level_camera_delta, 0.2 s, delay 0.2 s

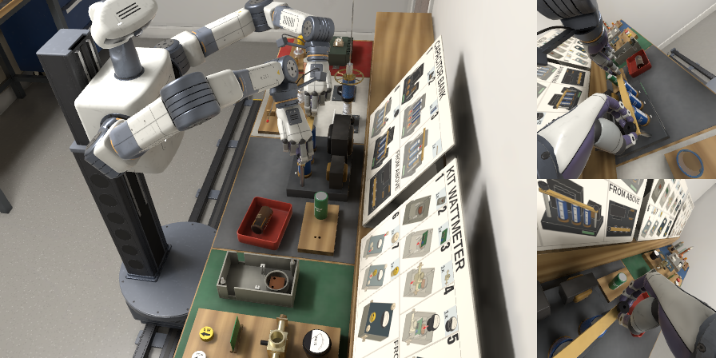R 31 841 953, 0 100 0, 30 0 -96, 16, tips 13 30 124, 24 62 125, 6 61 125, -10 43 56, -22 42 51. L 72 841 1153, 1 100 1, 10 -1 100, 16, tips 17 -31 124, 24 -62 125, 6 -61 125, -10 -43 56, -22 -42 51. Base. Camera 986, -5 69 72, 100 7 0

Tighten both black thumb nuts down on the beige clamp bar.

R501499500500517500485t506518494i499492497m500492497r500500500l500500500 L499500498500517501485t499483495i499508498m500506498r499500501l500500500 B500500500
